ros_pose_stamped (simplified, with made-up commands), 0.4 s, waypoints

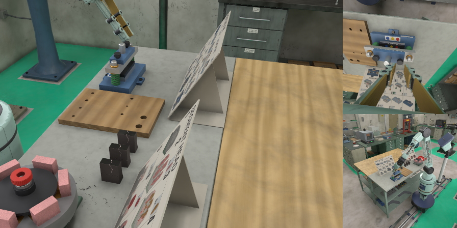R 477 -390 1031, -2 -55 -83, 100 -2 -1, 33. Base. Camera -727 -860 1515, 81 18 -56, 24 -97 2
pose: {position: {x: 0.4767, y: -0.3902, z: 1.0311}, orientation: {x: 0.683, y: 0.670, z: -0.211, w: 0.199}}
gripper: {position: 0.0327}
base: {forward: 0.0000, left: 0.0000, turn_left: 0.000}

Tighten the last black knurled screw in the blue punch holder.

pose: {position: {x: 0.4745, y: -0.3942, z: 1.0352}, orientation: {x: 0.629, y: 0.774, z: -0.042, w: 0.051}}
